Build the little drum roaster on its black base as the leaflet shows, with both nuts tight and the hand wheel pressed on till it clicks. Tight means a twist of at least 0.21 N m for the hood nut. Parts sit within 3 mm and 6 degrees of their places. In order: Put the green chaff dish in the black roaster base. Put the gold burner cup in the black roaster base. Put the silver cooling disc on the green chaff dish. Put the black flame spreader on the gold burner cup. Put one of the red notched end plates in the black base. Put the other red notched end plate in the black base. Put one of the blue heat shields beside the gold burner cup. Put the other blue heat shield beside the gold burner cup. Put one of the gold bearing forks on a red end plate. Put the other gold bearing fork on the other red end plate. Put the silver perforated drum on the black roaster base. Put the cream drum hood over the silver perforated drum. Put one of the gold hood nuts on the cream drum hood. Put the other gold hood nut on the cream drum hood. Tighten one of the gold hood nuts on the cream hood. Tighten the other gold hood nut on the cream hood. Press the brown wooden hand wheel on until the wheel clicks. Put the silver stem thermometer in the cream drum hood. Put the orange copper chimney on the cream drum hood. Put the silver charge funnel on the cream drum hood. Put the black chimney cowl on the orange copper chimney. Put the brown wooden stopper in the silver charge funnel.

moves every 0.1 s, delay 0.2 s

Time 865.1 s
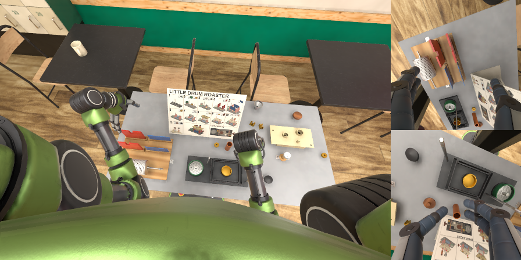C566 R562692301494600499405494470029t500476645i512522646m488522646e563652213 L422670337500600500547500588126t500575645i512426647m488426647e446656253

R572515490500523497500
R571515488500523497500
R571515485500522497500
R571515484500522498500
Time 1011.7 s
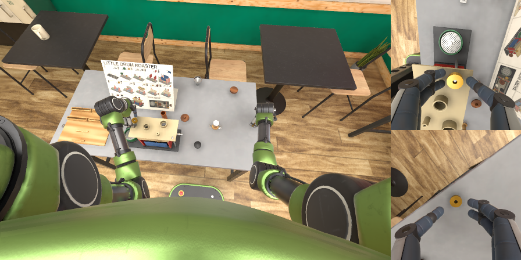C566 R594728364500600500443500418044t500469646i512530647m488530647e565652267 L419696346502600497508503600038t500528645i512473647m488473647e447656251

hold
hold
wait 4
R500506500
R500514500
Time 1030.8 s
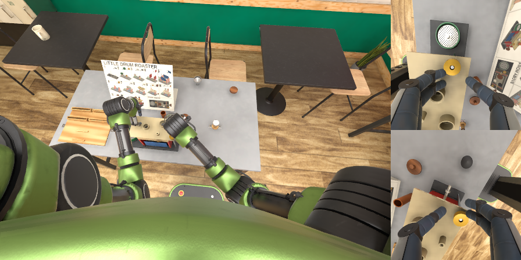C566 R475696328500600500543500410036t500474646i512525647m488528647e544654253 L424696349500600499508501600036t500527646i512472647m488475647e447656250

R480499478m500492499 L472499490i500509499
R501499475m500497500 L489499477i500504500m500507499
R527500486i500494499 L517500474i500501500m500507499
R542499502i500498500m500501500 L538499482m500502500
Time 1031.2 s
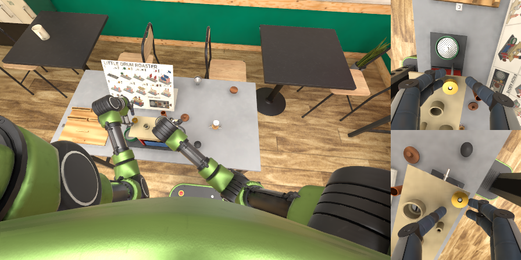C566 R466696323500600500543500410036t500474646i512528647m488525647e541653254 L415696349500600500508500600036t500526646i512475646m488472647e447656254

R534499521 L541498503
R518500530t500503499i500501500 L531499519
R493500520t500503499 L505499521
R476500504t500501500 L481500515
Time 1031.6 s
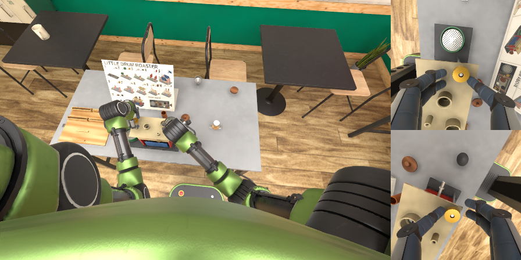C566 R476696324500600500543500410036t500472646i512525647m488525647e547655250 L424696345500600500508500600036t500528646i512475647m488475647e450656246

R465500490 L465500508
R463499484m500495499 L460499504i500506499
R480499478m500492499 L472499490i500509499
R501499475i500494499m500496499 L489499477i500504500
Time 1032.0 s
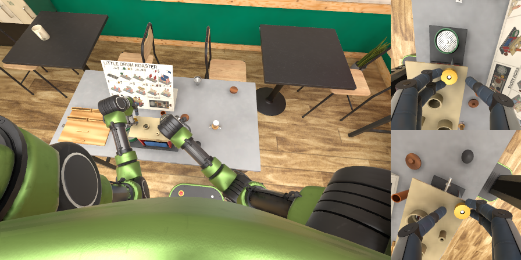C566 R470696326501600500543500410038t500474646i512529647m488530647e542653254 L419696350500600499508501600039t500526646i512469647m488471648e447656252

R527500485i500494499m500499500 L517500474i500501500m500506498
R542499502i500498500 L538499482i500499500m500502499
R535499521 L541498503
R518500530 L532499518
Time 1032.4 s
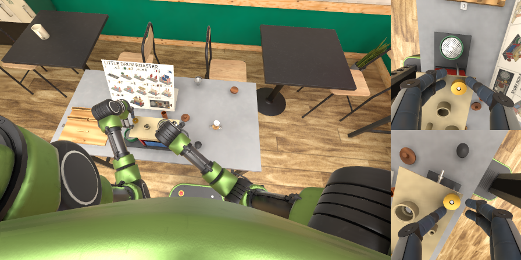C566 R471696320500600500543500410035t500473646i512525647m488525646e545654251 L418696344500600500508500600035t500527646i512475647m488475646e449656249

R493499520 L505499521
R475499504 L481500515
R465500490 L464500508
R463499486 L462499505i500506499
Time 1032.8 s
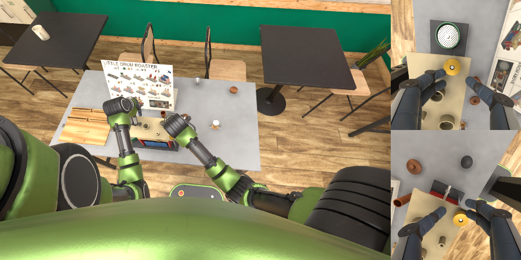C566 R473696328500600500543500410037t500474646i512525647m488530647e543654254 L423696349500600499508501600037t500527646i512469647m488475646e447656251

R486499488m500492499 L482499497i500509498
R509499493i500494499m500497500 L504499489i500504499
R519500496i500492498m500499500 L515500488i500501500m500508499
R516499497i500493498 L513499490m500507499
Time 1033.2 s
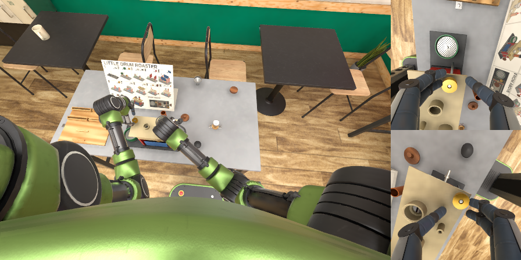C566 R467696325501600500543500410037t500474646i512531648m488525647e540653255 L416696350500600500508500600037t500526646i512475646m488469647e447656254

Rm500501500 Lm500503500
R503499498i500499500 Li500499500m500499500
Ri500502501
hold
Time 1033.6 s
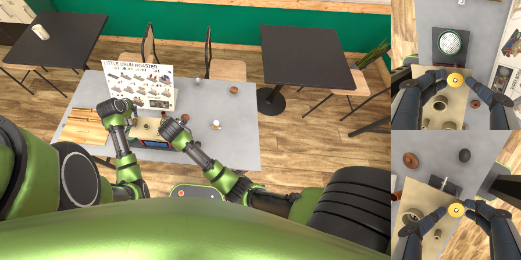C566 R472696324500600500543500410033t500474646i512523646m488525647e544654252 L419696347500600500508500600034t500526646i512475646m488476646e448656250

hold
hold
hold
R495499488 L491499493
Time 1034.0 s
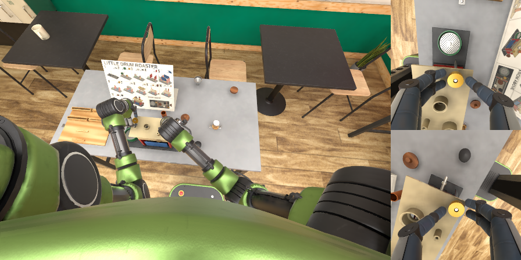C566 R472696324500600500543500410034t500474646i512525647m488526647e544654252 L420696347500600500508500600035t500526646i512474646m488474646e449656250

R493499481 L485499487
R508500488 L501500486
R526500504 L525500491
R527500522 L535500506
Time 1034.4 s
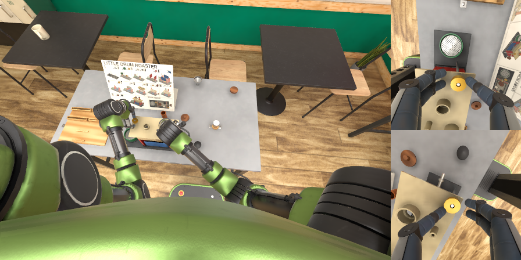C566 R470696320500600501543500410035t500473646i512525647m488526647e544654251 L417696344500600500508500600036t500527646i512474646m488474646e448656249

R517500531 L531499519
R495499520t500503499 L507498521t500495499
R477499503 L482499515t500499499
R465500490500500500500 L465500508i500501500
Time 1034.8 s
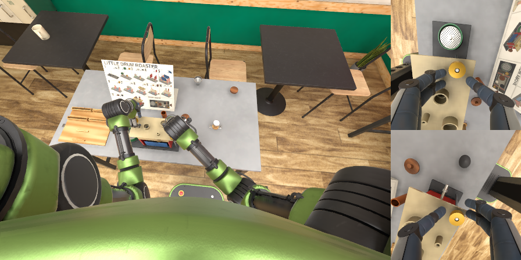C566 R476696327500600500543500410035t500473646i512525647m488526647e546655252 L425696347500600500508500600036t500527646i512474646m488474646e449656248

R462499484m500495499 L460499504t500501500i500506499
R480499478t500499500m500493498 L471500490i500509499
R502500475i500494499m500497499 L489500477i500504499m500507499
R528501486i500494499 L517500474i500501500m500506499
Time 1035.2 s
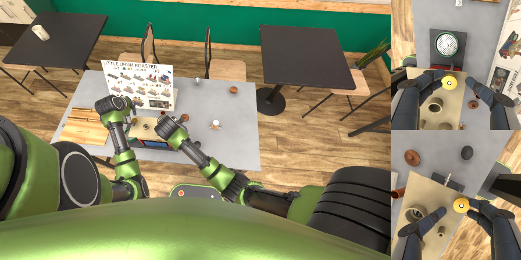C566 R466696325500600500543500410038t500474645i512531648m488527647e540653255 L416696350500600500508500600039t500526645i512473647m488468647e446656254

R542499502i500498499 L538498482m500502500
R534499521 L542498503
R517500531 L532500519i500499500
R493500521t500503500 L505499521t500496499
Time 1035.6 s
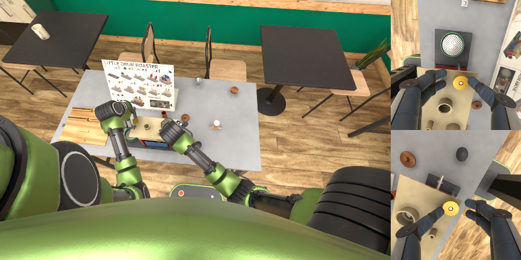C566 R475696322500600500543500410038t500469646i512525646m488525646e547655250 L421696344500600500508500600039t500531646i512475646m488475646e450656247

R475499504 L480500515t500499500
R465499490 L464500508i500501500
R463499483 L460499504
R480499478m500492499 L472499491i500509499
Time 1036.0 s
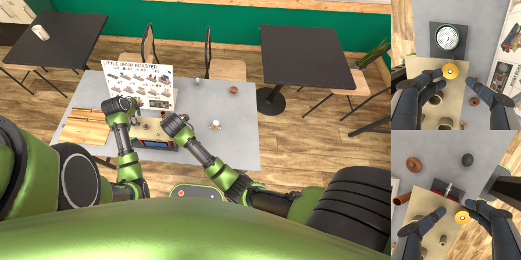C566 R472696327500600500543500410038t500473646i512525646m488532647e543654254 L422696349500600499508501600039t500527645i512468647m488475647e447656251

R501499475m500497500 L489499478i500504500
R527500486i500494500 L517500474i500501500m500506499
R541499502i500498500 L538499482m500502500
R534499521m500501500 L542498502i500499500
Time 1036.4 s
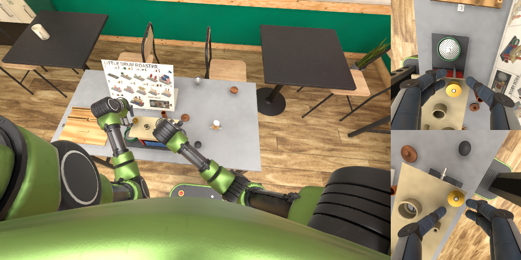C566 R468696321500600500543500410035t500473646i512526646m488525646e543653253 L415696346500600500508500600035t500527645i512475647m488474647e448656252

R517500530i500501500 L532499519
R493500520 L505499521t500496500m500499500
R476499504 L480500515
R465500490m500499500 L464500508t500499500
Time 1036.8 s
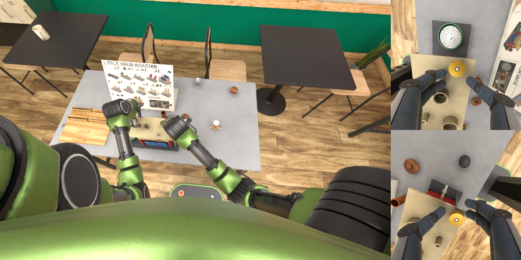C566 R476696328500600500543500410035t500473646i512525646m488526647e545655252 L425696348499600500508500600036t500527646i512475647m488475647e448656248

R463499484 L460499504i500506499
R480499478m500492499 L472499490i500509499
R502499475i500493499 L489499477m500507499
R527500485m500499500 L517500474i500501500m500506499
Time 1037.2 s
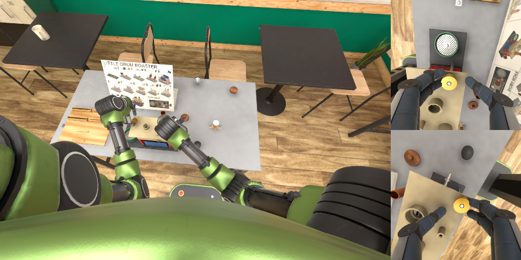C566 R467696325500600500543500410039t500473646i512532647m488527647e540653255 L416696350500600500508500600039t500526646i512473647m488468648e446656254

R541499502i500498500 L538499482
R534499521 L541498503t500501500i500499500m500501500
R517500531 L532499518t500496499
R494499520 L505499521
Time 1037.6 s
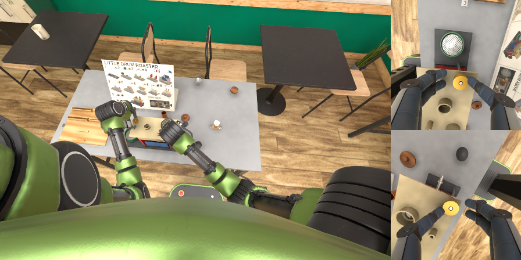C566 R475696322500600500543500410038t500470646i512525647m488525647e547655250 L421696344500600500508500600039t500531646i512475647m488475647e450656247

R476499503 L481500515
R465500490 L464500508
R463499485m500495499 L461499505i500506499
R485499489m500493499 L481499497i500509498
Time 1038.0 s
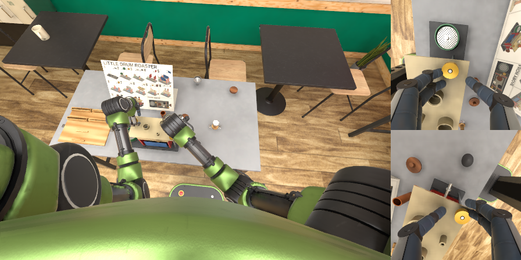C566 R472696327500600500543500410038t500473646i512525647m488532648e543654254 L422696349500600499508501600038t500527645i512467648m488475647e447656251

R508499492m500496499 L503499489
R518499496i500492499m500499500 L514499488i500501500m500508498
R516499497i500493498 Lm500507498
Ri500495499 L507498495m500502499
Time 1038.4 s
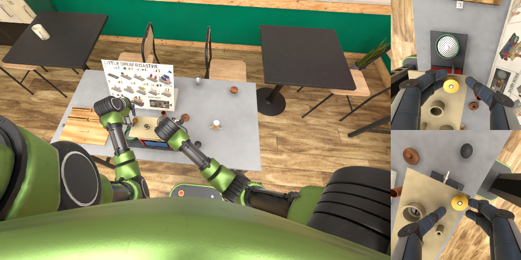C566 R470696324500600500543500410036t500473646i512528647m488525647e542653254 L418697348500600500508500600036t500526645i512476646m488472647e448656253

Ri500499500 L503499497m500499500
Ri500501501
Ri500502500
hold
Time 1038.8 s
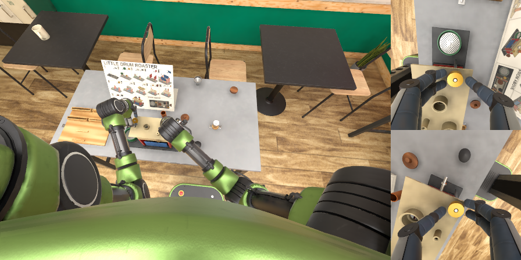C566 R472696324500600500543500410034t500473646i512524646m488525647e544654252 L419696347500600500508500600034t500526645i512475647m488475646e448656250

Ri500501500 L501499499
hold
hold
hold
